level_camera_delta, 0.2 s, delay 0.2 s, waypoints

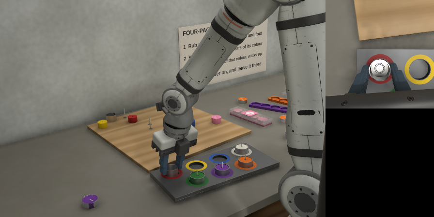R -7 492 878, -14 96 23, 85 0 53, 39. Base. Camera 529, -2 35 94, 100 6 0

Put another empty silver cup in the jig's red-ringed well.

R500500500500499500509 B500500500
